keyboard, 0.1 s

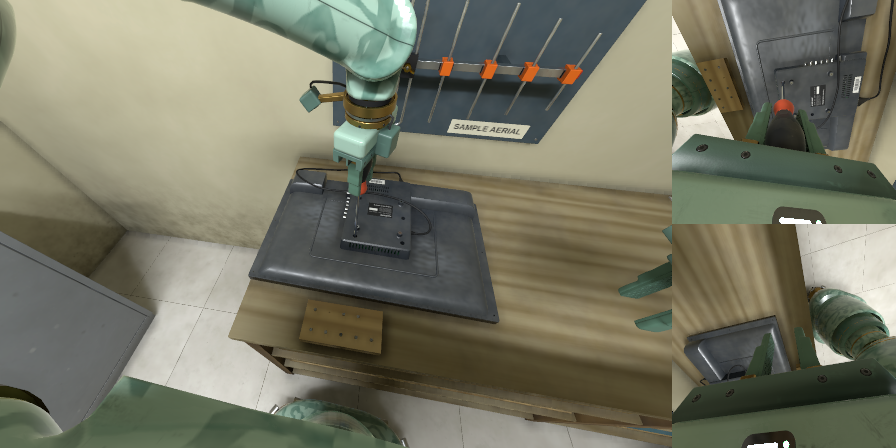R 370 294 99, -1 100 0, -20 -1 -98, 30. L 44 302 325, 0 100 2, 52 -1 85, 35. Base. Head 11 53. Camera 1261, 0 80 60, 100 0 0

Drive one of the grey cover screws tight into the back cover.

L> f1 x35
